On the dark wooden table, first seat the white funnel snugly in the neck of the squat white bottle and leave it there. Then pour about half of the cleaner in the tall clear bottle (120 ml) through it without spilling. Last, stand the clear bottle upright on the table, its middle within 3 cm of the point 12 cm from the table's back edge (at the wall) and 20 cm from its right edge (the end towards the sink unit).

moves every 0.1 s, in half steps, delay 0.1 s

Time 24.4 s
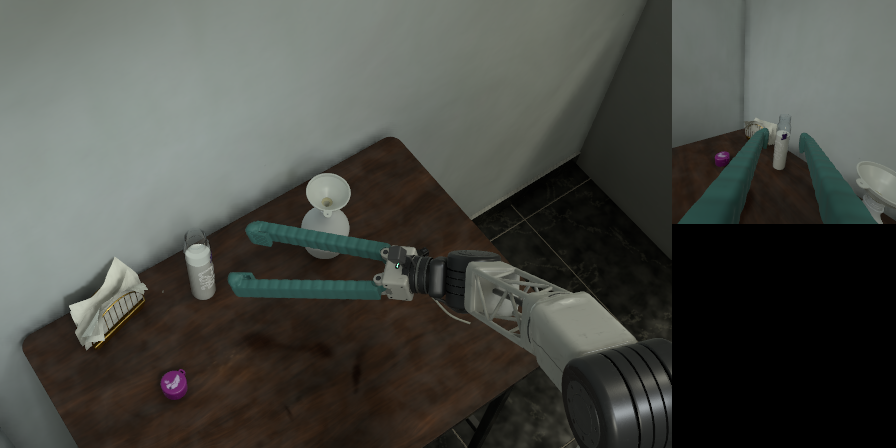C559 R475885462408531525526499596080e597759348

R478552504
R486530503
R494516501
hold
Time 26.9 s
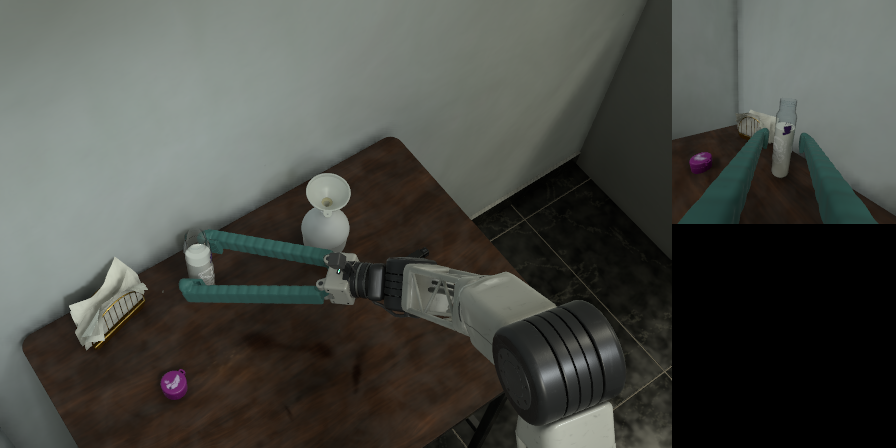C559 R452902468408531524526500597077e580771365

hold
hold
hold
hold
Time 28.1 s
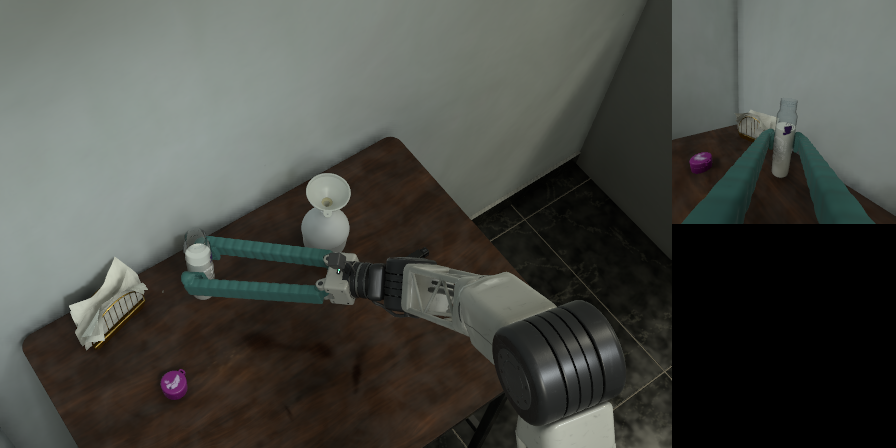C559 R452902468408531524526500597048e580771365

R508476499
R512466497
R520458496496502502500
R528458496492504505500
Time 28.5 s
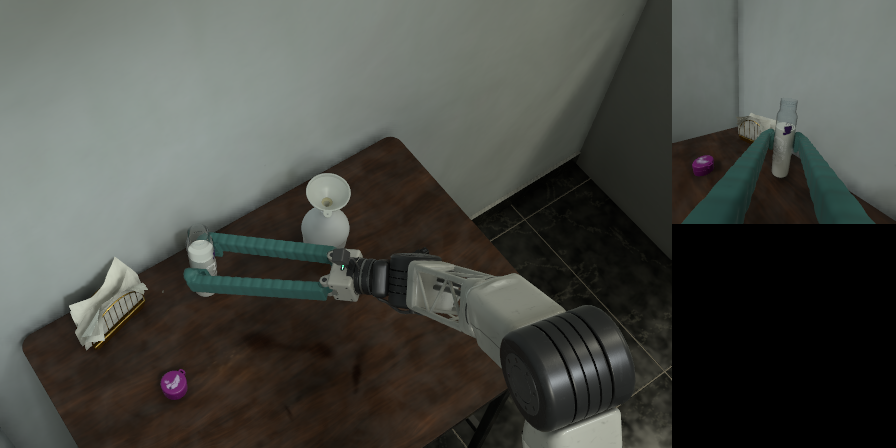C559 R454897468408531524526501597048e582769362

R536464499485506509500
R540472501479508510500
R544480504473508512500
R546484504471510514500
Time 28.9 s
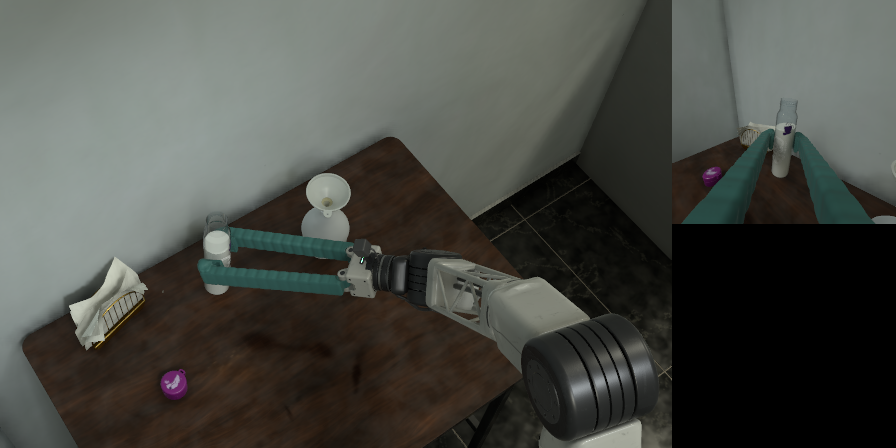C559 R462890468408528525530515594048e587766358

R546486504471510514500
R546486504473512514500
R548486502473512514500
R548484504471510514500
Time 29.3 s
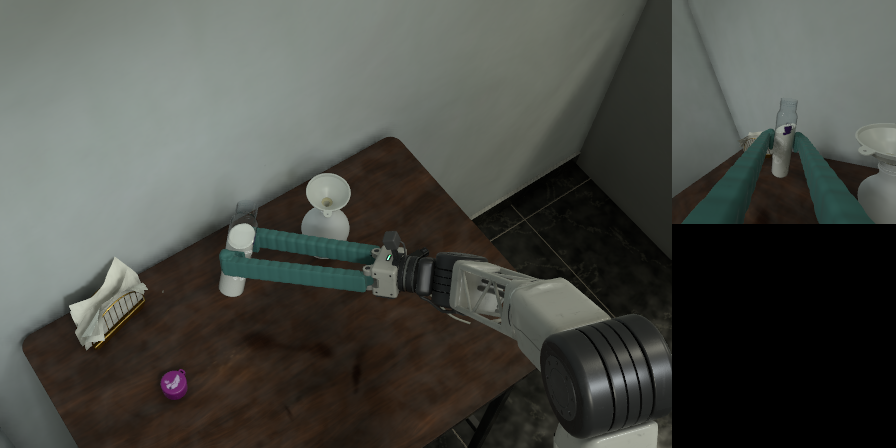C559 R472887469407524527535538585048e593765358

R546486504471510514500
R546486504471510514500
R548486504471512514500
R546486504471510514500
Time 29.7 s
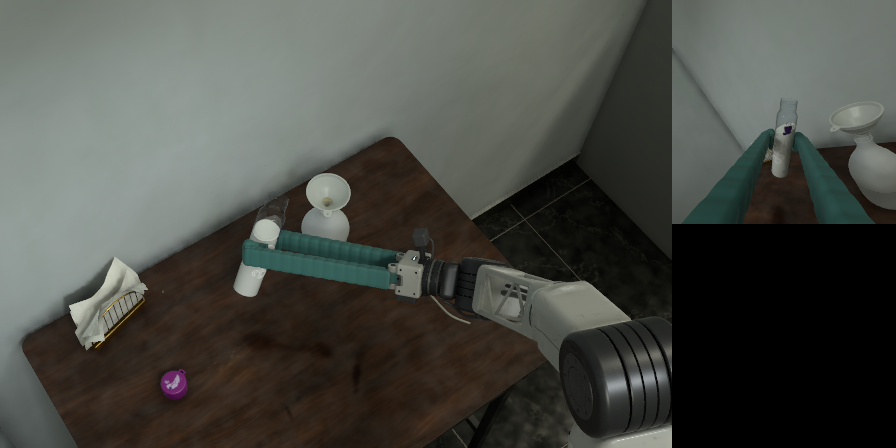C559 R484884470407521530536562569048e599763357

R544486504473510514500
R542486503473510512500
R538488503477510510500
R530492500481506508500
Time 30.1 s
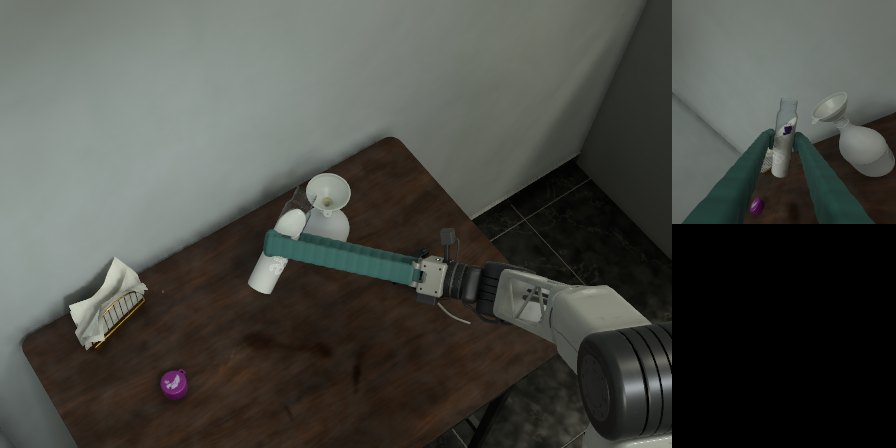C559 R492881471407519533535576554048e603762356

R518494499487504507500
R510496501494502503500
R504498500
R502498500
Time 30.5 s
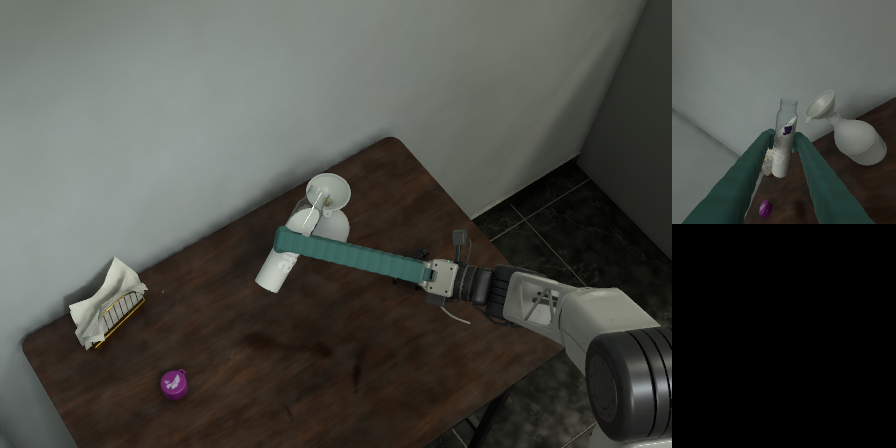C559 R496880471408518534533582547048e605762355

hold
hold
hold
hold
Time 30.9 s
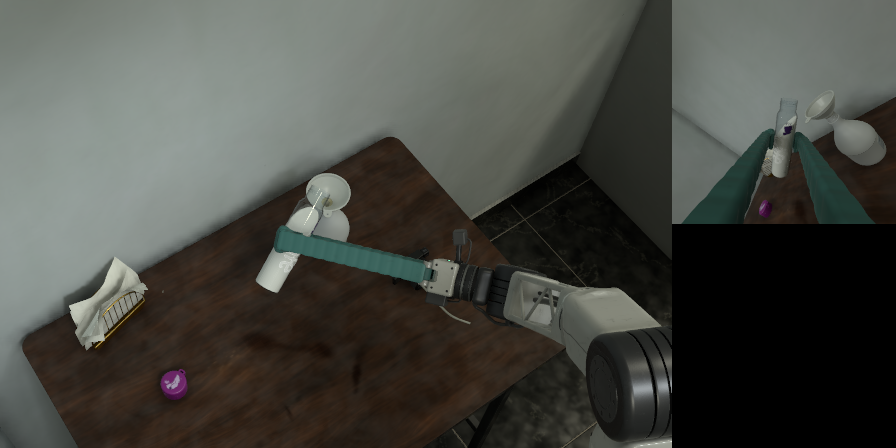C559 R496880471408518534533582547048e605762355

hold
hold
hold
hold
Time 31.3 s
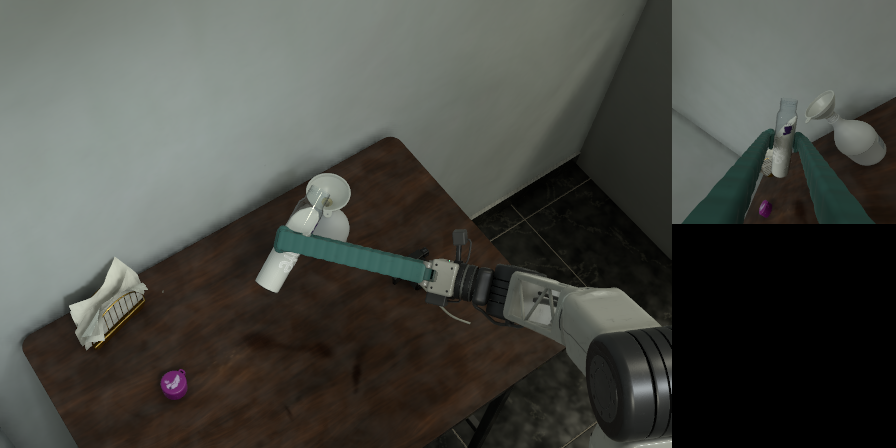C559 R496880471408518534533582547048e605762355

hold
R500496500496500502500
R500494498492500505500
R500490498487500509500
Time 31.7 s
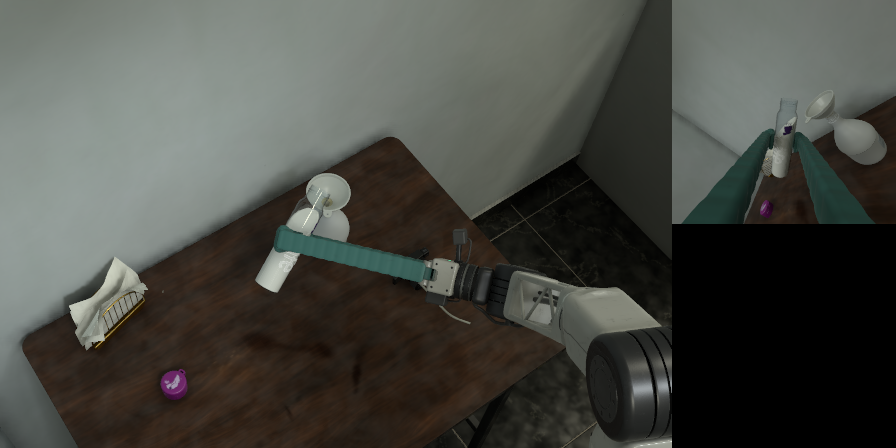C559 R496880471407517534532583546048e605762355

R500488498483500513500
R500486500481500514500
R500484500481500514500
R500486502483500515500
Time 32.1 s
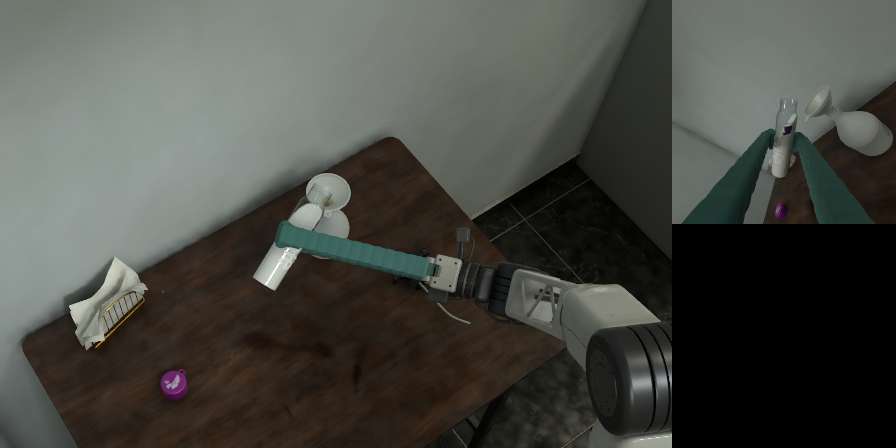C559 R496877471406513531523592533048e605763358

R502488502483500513500
R502490502485500511500
R502488500487500511500
R502488500489500509500
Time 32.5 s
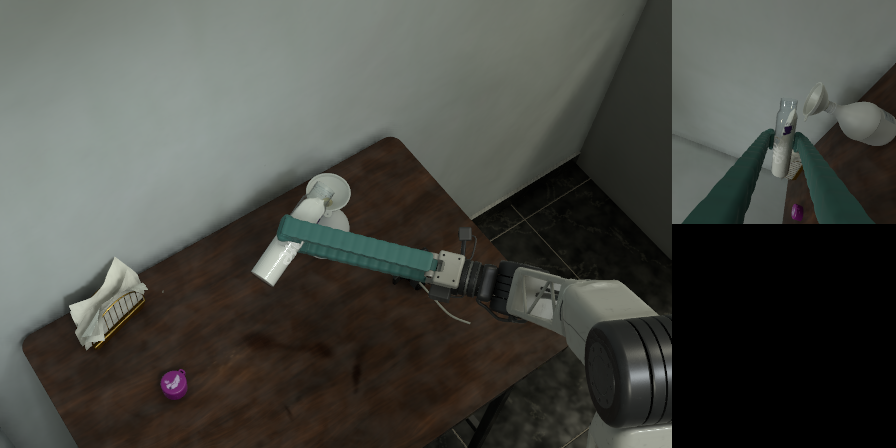C559 R496875471405509530516596523048e606764360

R502492500491500507500
R500494500494500505500
R500494500494500503500
R500494500496500504500
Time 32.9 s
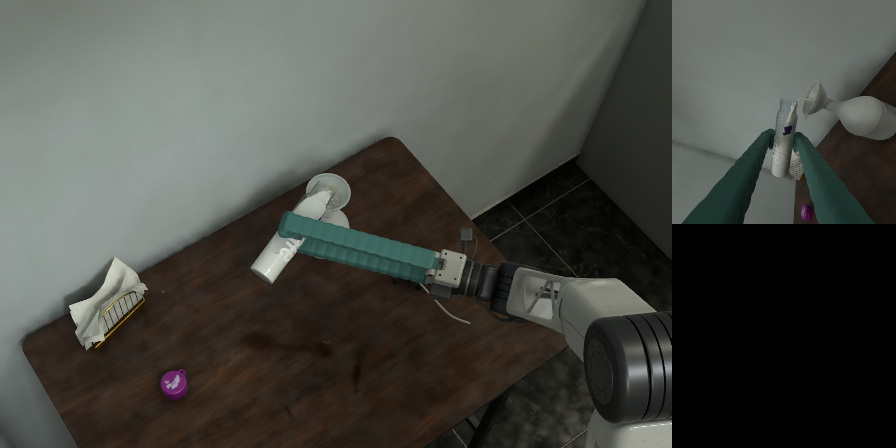C559 R496874471405506530511598517048e606765362

R500496500496500502500
R500498500498500502500
R502498500498500502500
R502498500
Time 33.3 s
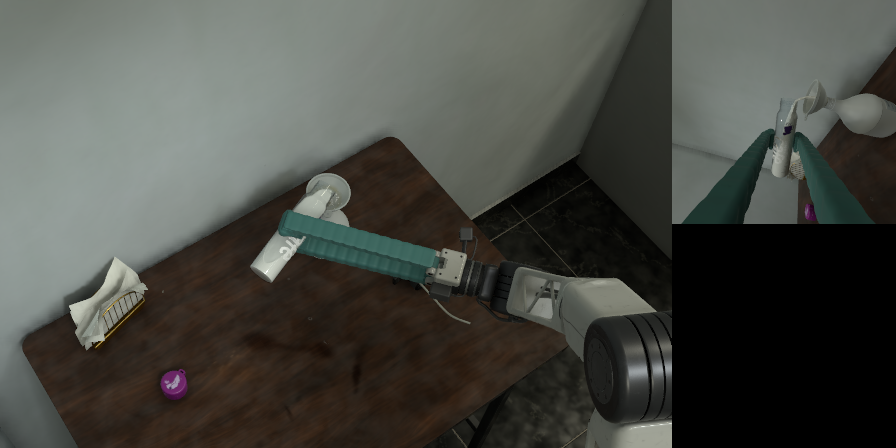C559 R496873471405505530510598514048e606765362

hold
R500496500498500502500
hold
R500498500498500502500
